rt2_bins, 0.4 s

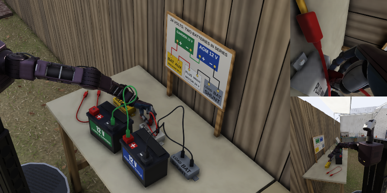R 330 -667 857, -58 -62 -53, 74 -68 -2, 11, tips 11 26 104, 25 49 105, 5 49 105, -9 36 47, -18 35 43. Base. Camera -837 -1191 2115, 69 32 -65, 42 -91 0

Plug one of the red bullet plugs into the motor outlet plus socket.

0 129 128 130 128 128 128 255 125 116 138 130 135 132 128 135 132 128 128 128 128 128 128 128 128 128
